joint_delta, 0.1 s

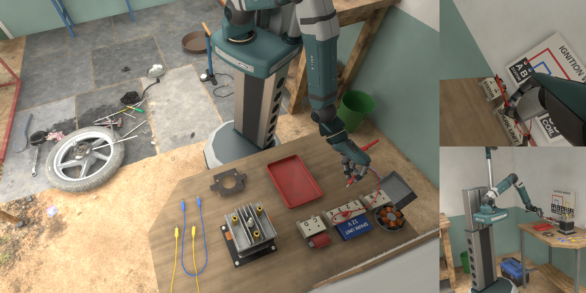R joints -76 53 102 -35 -14, 219 643 900, 25 35 -90, 3 93 37, 0, tips 16 35 124, 16 56 125, 7 44 64. Torso joints 695. Base. Camera 760 624 1631, -38 -43 -82, -71 71 -5

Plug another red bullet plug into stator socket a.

R503499497493650500t502517495i503484494m500501499 B500500500
